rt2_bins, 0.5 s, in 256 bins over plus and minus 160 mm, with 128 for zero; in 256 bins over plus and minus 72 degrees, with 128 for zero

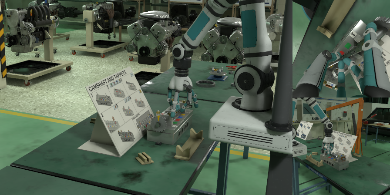R 378 -111 128, 0 0 -100, 96 -27 0, 10, tips 0 -13 146, 95 -30 144, 8 11 146, -7 10 146, -89 -29 145. Base. Camera -148 1491 674, 38 -88 -29, -92 -40 3

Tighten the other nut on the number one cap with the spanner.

0 112 135 128 128 128 97 246 128 128 128 128 128 128 128 128 128 128 128 128 128 128 128 128 128 128
